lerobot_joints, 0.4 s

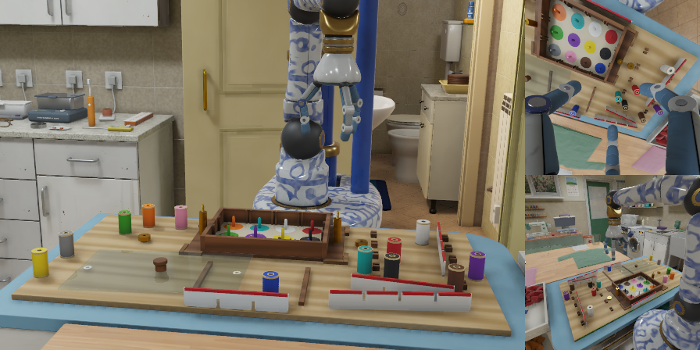R joints 12 2 29 93 -1 84 -67, 423 99 271, 1 0 -100, 12 99 0, 92, tips 0 -58 147, 45 26 147, -45 26 147. Torso joints 478. Base. Camera 1687 154 501, -96 -15 -25, -16 99 1
{"j1.pos": 12.4, "j2.pos": 2.0, "j3.pos": 28.6, "j4.pos": 93.1, "j5.pos": -1.1, "j6.pos": 84.4, "j7.pos": -67.0, "grip.pos": 65, "thumb_x.pos": 0.0, "thumb_y.pos": -58.1, "thumb_z.pos": 147.0, "index_x.pos": 44.7, "index_y.pos": 26.0, "index_z.pos": 147.0, "middle_x.pos": -44.7, "middle_y.pos": 26.0, "middle_z.pos": 147.0, "t1.pos": 477.5, "forward.pos": 0.0, "left.pos": 0.0, "turn_left.pos": 0.0}

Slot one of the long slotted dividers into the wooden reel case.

{"j1.pos": 8.2, "j2.pos": 11.6, "j3.pos": 29.9, "j4.pos": 87.8, "j5.pos": -6.2, "j6.pos": 80.1, "j7.pos": -57.9, "grip.pos": 43, "thumb_x.pos": 0.0, "thumb_y.pos": -44.7, "thumb_z.pos": 147.0, "index_x.pos": 28.3, "index_y.pos": 16.5, "index_z.pos": 147.1, "middle_x.pos": -28.2, "middle_y.pos": 16.5, "middle_z.pos": 147.1, "t1.pos": 477.5, "forward.pos": 0.0, "left.pos": 0.2, "turn_left.pos": 0.0}
